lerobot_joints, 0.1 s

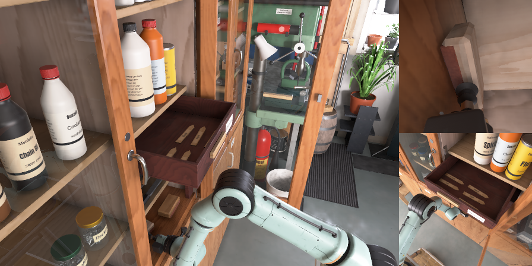R joints -3 58 4 103 17 -64 -100, 963 -100 964, 97 -16 -17, 17 1 99, 0. Camera 523 510 1856, 30 -80 -52, -94 -35 0
{"j1.pos": -3.5, "j2.pos": 58.3, "j3.pos": 3.8, "j4.pos": 103.5, "j5.pos": 17.1, "j6.pos": -63.8, "j7.pos": -100.4, "grip.pos": 0}

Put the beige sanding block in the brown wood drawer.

{"j1.pos": -3.4, "j2.pos": 58.8, "j3.pos": 3.6, "j4.pos": 101.7, "j5.pos": 17.0, "j6.pos": -62.5, "j7.pos": -100.6, "grip.pos": 0}
